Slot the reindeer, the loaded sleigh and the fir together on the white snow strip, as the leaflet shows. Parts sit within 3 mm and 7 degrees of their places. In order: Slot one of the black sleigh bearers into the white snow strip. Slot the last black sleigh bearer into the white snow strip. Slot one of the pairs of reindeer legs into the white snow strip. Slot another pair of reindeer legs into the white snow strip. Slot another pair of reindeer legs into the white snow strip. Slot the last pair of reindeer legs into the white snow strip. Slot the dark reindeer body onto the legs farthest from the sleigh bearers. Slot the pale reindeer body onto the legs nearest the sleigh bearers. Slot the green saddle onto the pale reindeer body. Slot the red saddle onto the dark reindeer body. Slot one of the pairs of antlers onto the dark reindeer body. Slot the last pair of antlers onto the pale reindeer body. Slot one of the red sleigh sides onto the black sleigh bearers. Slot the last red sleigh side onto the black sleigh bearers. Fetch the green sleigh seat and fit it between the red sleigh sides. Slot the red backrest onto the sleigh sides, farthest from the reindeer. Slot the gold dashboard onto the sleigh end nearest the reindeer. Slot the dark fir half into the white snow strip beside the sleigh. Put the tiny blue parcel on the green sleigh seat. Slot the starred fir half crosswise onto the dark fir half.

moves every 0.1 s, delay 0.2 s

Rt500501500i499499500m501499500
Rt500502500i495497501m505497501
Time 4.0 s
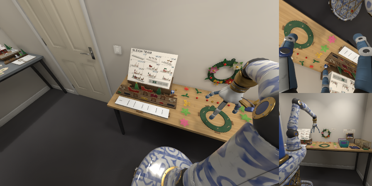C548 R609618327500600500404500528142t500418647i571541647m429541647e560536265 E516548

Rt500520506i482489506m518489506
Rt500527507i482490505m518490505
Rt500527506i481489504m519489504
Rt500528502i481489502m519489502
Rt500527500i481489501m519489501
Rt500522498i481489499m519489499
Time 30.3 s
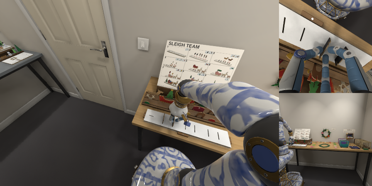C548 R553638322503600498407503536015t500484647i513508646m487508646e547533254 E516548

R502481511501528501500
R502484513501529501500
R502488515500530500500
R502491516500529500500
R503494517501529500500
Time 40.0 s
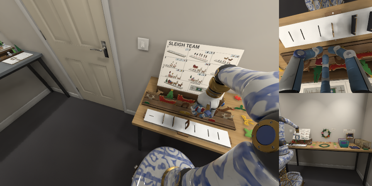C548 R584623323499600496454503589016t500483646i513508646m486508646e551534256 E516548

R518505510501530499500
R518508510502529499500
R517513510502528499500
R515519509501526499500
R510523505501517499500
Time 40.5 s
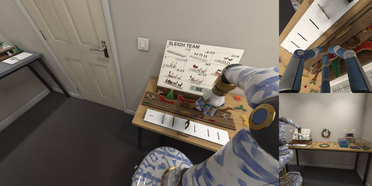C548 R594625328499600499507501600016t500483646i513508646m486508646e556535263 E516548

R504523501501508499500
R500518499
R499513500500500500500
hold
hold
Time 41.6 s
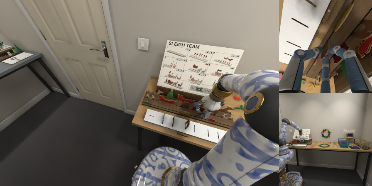C548 R598638330500600500533500594014t500485646i513508646m487508646e560537269 E516548

Rt500505500i496497500m504497500
Rt500501500i496497500m504497500
Rt500499500i501500500m505497500
Ri501500499m505497499
R500499500t500505498i496497498m503498498
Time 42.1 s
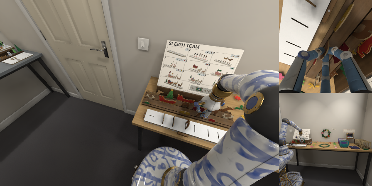C548 R598638330500600500533500594005t500489647i508505647m491505647e560537269 E516548

R500495500t500509496i491494495m506496495
R500490500500499500500t500512495i487493493m510494493
R500484498502496501500m510493493
R499481496504492502500
R498484490507485503500
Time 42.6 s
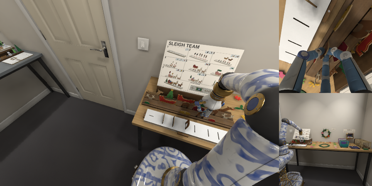C548 R598635330500600500532500595001t500490647i506505646m494505646e560537269 E516548

R497490486509479505500
R498495484511475506500
R498498486511475505500
R498500487511475505500
R498500486511475506500
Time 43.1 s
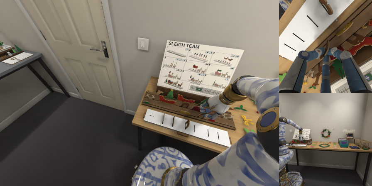C548 R596630325490599514500486599001t500490647i506505646m494505646e556535259 E516548

R499500487511474506500
R498501488511474506500
R498502488511474506500
R498502488511475506500
R499503487511475505500
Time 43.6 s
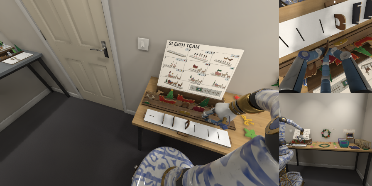C548 R595630319471593525460465585001t500490647i506505646m494505646e557534256 E516548

R498504487511474505500
R498504488511474506500
R498506488511475506500
R498509488510477505500
R498510489509480504500i490492494
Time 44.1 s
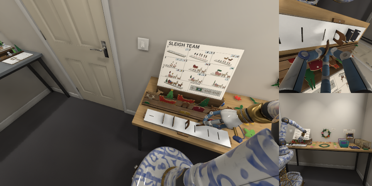C548 R593631312451583525433445550001t500490647i506505646m494505646e564536260 E516548

R499510494506487503500
R499508498503494501500
Ri493493495
R500501500i491493494
hold
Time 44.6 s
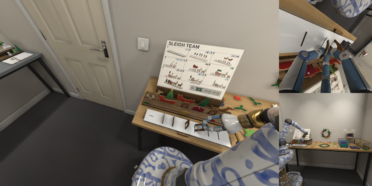C548 R592636308441578520426437525000t500490647i505504646m495505646e571538264 E516548

hold
R500501500497498499500
R500502500496497498500
R500503501497497499500
R499503500
R500503500499500499500
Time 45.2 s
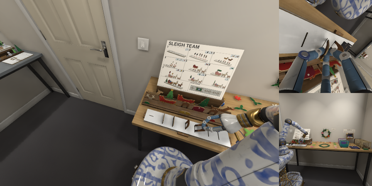C548 R592636308442579517425439526000t500490647i505505646m495505646e572539265 E516548

R500502500499500497500
R498499501497500491500
R494496502495500485500
R491494503493500481500
R490494503493500479500
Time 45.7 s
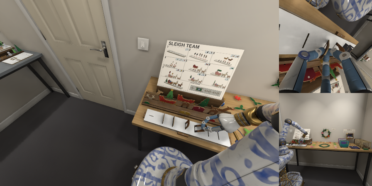C548 R592638308446583513421444526000t500490647i504505646m495505646e569538265 E516548

R489495504493500479500
R488496503493500480500
R489498504493500481500
R489500504494500482500
R489502504495500485500
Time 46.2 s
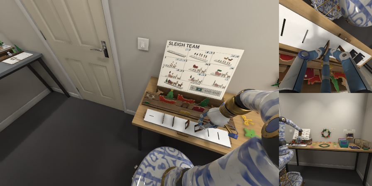C548 R587635310479598502407479531000t500490647i504504646m495505646e554534255 E516548

R490503503496500490500
R494502502498500495500
hold
hold
hold
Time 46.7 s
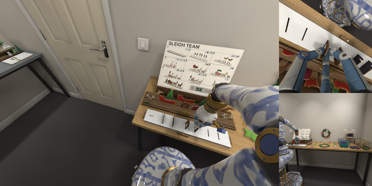C548 R583636311501600494405503532000t500490647i504504646m495504646e549533252 E516548

R500502500t500505497i496497497m504497497
R500504500t500500501i499500500m501500500
Rt500499500i501500500m499500500
Rt500498500i501501500m498501500
Rt500498499i502501499
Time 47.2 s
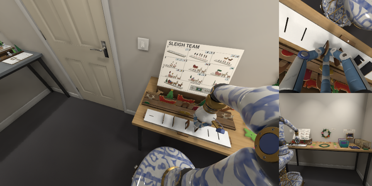C548 R583637311501600494405503532001t500489648i505505646m495505646e550533253 E516548

Rt500498499i502501499m498501499
R500499500t500495499i506502500m495502500
R500497500t500497500i506502501m495502501
R500494500m495502501
R500490500
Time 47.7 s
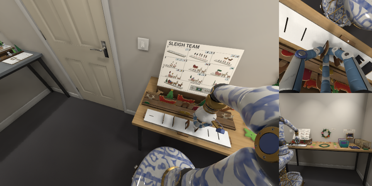C548 R583637311501600494405503532010t500485646i509507646m490507646e550533253 E516548

R500481500m498500500
R502474501500503500500i501500500
R510474507500512500500
R519479512501520500500
R524486516501526500500
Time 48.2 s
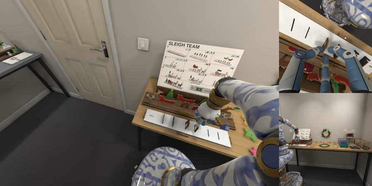C548 R584628312501600494406503535015t500484647i513508646m486508646e548533250 E516548

R525491516501528499500
R524496516501529499500
R523497515501529499500
R522498514501529499500
R521499514501528499500
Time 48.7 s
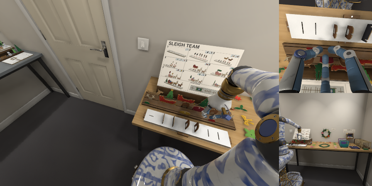C548 R596623320500600495434503575016t500484647i513508646m486508646e553534257 E516548

R520501514501528499500
R521501514502528499500
R522502515502529499500
R522503515501529499500
R523506516501528499500
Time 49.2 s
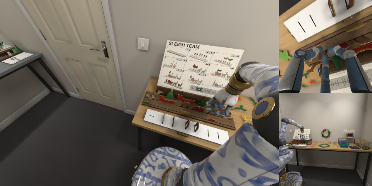C548 R607622327499600498480502598016t500484647i513508646m486508646e560536265 E516548

R523509516502527499500
R521516514502524499500e517509515
R516522511501519499500
R509525506501511499500
R502523502
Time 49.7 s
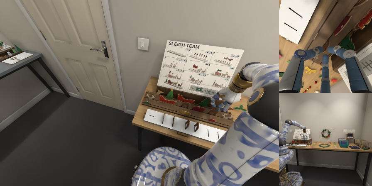C548 R618628335499600499527501596016t500484647i513508646m486508646e568541275 E516548

R500518500
R500513500500500500500
hold
hold
hold
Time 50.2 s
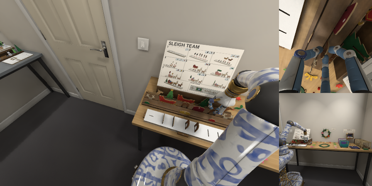C548 R620638336500600500533500594016t500484647i514508646m486508646e572543279 E516548

hold
R500500500
Rt500502500i499499500m501500500
R500501500t500506500i496498500m504498500
hold
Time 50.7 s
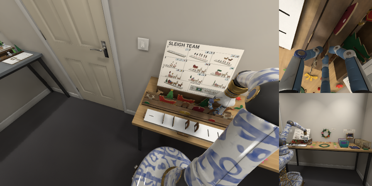C548 R620638336500600500533500594016t500484647i513508646m486508646e572543279 E516548

R500501500t500506500i496498500m504498500
Rt500506500i496497500m504497500
Rt500501499i500499500m504497500
Rm505497500
Rm506496499
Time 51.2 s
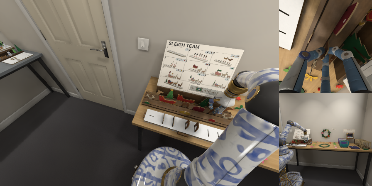C548 R620638336500600500533500594006t500490648i510506647m490506647e572543279 E516548

Rt500506498i496497498m503498498
R500496499t500509497i492495496m505496496
R500491499t500512495i488493494m509493493
R499483498501497501500m510492493
R499477496503492502500i491493494
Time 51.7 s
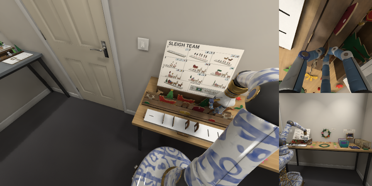C548 R620637336500600500533500594003t500491647i508506646m493506647e572543279 E516548

R497478489507485503500m509491493
R495484481509480504500
R494489476511476506500i491493494m510493493
R494493477511474506500
R495496478511474506500
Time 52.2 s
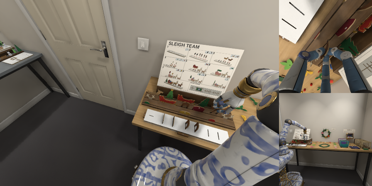C548 R618628331494599510510491599001t500491647i507505646m494505646e569539271 E516548

R495498479511474506500
R496500479512473506500
R496501479512473506500
R495502480511473506500
R495502480511473506500
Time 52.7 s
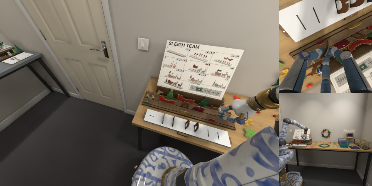C548 R615626320476594524467469589001t500491647i507505646m494505646e568537262 E516548

R495504480511474506500
R495505480512474506500
R495508480511474506500
R495510480511475506500
R495514483510478505500
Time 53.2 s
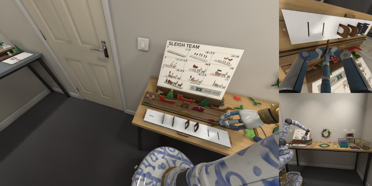C548 R611628309454585526436448557001t500491647i507505646m494505646e574538260 E516548

R496516487508481504500
R498515493505487502500
R500511497502494501500
R500506499
R500502500
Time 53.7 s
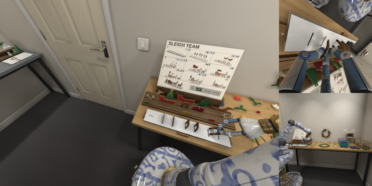C548 R609635302441578520426438526001t500491647i507505646m494505646e583542261 E516548

hold
hold
R500501500499500499500
R500503500498499499500
R500504500498499499500
R500504500
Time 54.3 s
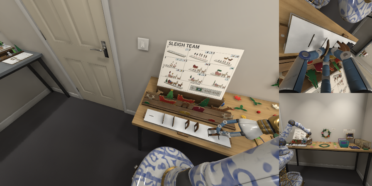C548 R609636302441578520426438526001t500491647i507505646m494505646e584543261 E516548

hold
R500501500499500498500
R498499501497500491500
R494496502495500484500
R491494503493500480500
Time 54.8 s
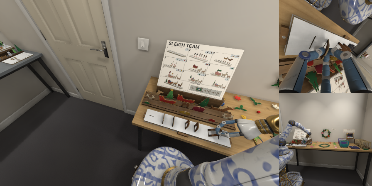C548 R609638302442580517425440527001t500491647i507505646m494505646e584543262 E516548

R490494504493500479500
R489495504493500480500
R489496503493500480500
R489497503493500480500
R489499504494500482500
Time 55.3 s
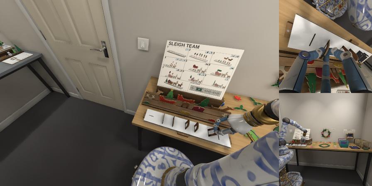C548 R606636303472596508410471532001t500491647i507505646m494505646e566536258 E516548

R489501504495500485500m509492494
R490503504496500489500
R493502502498500494500
R498501501
hold
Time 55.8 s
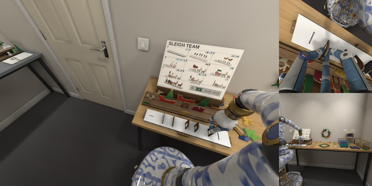C548 R601636305501600498406502533001t500491647i507505646m494505646e553534254 E516548

hold
hold
R500502500t500507497i493495496m506494496
R500504500t500502499i498499499m502498499
Rt500499500i501500500m499500500
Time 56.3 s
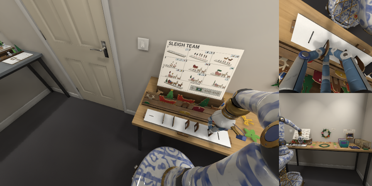C548 R600636305503600497406503533001t500491647i507505646m494505646e552534254 E516548

Rt500499500i501501500m499501500
R500499500t500498500i502501500m498501500
Rt500498500i502501500m498501500
Rt500494499i506503500m494503500
R500498500t500496499i505502500m494502500
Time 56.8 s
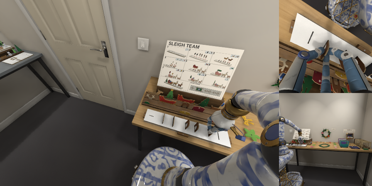C548 R600637305502600497406503533005t500489648i508506646m493506647e553534254 E516548

R500494500
R500489500i502500501m498500500
R500481500
R499475502499503500500
R494474512500511500500
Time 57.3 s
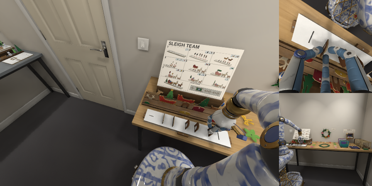C548 R600635305503600497406503533016t500484647i513509646m487509647e552533253 E516548

R490479523500520500500
R487486528501525500500
R487492529501527501500
R487495528501529501500
R488497528501529500500
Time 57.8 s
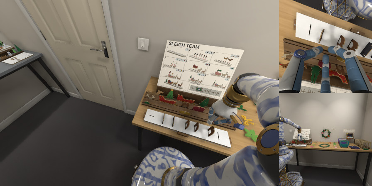C548 R597624313502600497417504555016t500484647i514508647m486508647e551533253 E516548

R488498526501529500500
R488499526501529500500
R488501526501529500500
R488502526502529500500
R488502526502529500500
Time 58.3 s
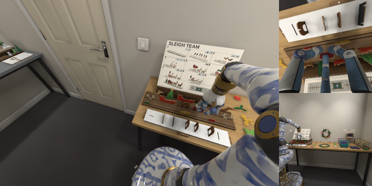C548 R590622327501600497456503590016t500484647i514508647m486508647e556535260 E516548

R487503527502529500500
R487506528501528500500
R486509529501527500500
R488515526501523500500
R491521519501519500500
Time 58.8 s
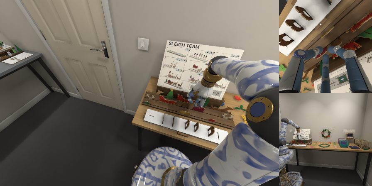C548 R584624341500600499506501600016t500484647i514508647m486508647e560537269 E516548

R495525511501511500500
R498524504501504500500
R500519500
R501512499
hold
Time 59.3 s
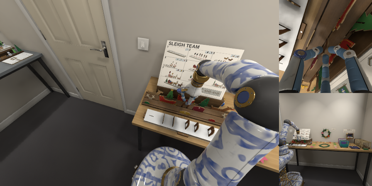C548 R580635350500600499533501594016t500484647i514508647m486508647e562540278 E516548

R500501500
R500500500
hold
Rt500501500i499499500m501499500
R500500500t500505500i495497500m504497500
